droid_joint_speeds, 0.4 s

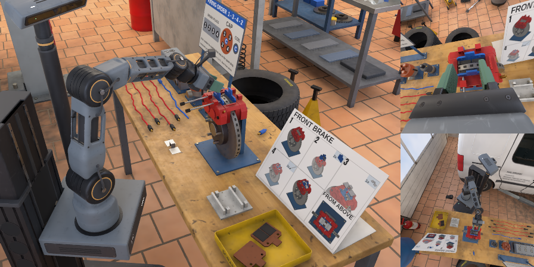R joints -54 4 103 -51 28 -118, 427 394 338, 73 40 -55, 48 -88 0, 46. Torso joints 404. Base. Camera 477 -884 1034, -7 81 -58, 100 8 -1

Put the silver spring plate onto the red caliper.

[-0.49, -0.06, 0.07, -0.18, 0.39, 0.44, 0.52, 0.000, 0.000, 0.000, 0.000]
